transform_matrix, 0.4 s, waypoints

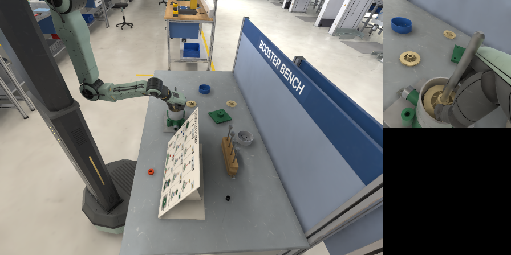R 384 -263 122, 16 26 -95, 85 -52 1, 12, tips 21 34 148, 21 79 149, 8 52 81, -14 49 73. Base. Camera -272 -892 808, 58 44 -68, 64 -77 4
matrix: 0.496 0.853 0.165 0.384 0.813 -0.522 0.259 -0.263 0.307 0.006 -0.952 0.122; gripper: 0.012; thumb: 0.021 0.034 0.148; index: 0.021 0.079 0.149; middle: 0.008 0.052 0.081; ring: -0.014 0.049 0.073
base: 0.000 0.000 0.000

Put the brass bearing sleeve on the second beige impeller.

matrix: 0.496 0.853 0.162 0.368 0.812 -0.522 0.262 -0.294 0.309 0.002 -0.951 0.166; gripper: 0.017; thumb: 0.020 0.029 0.148; index: 0.020 0.082 0.150; middle: 0.008 0.053 0.089; ring: -0.014 0.049 0.080
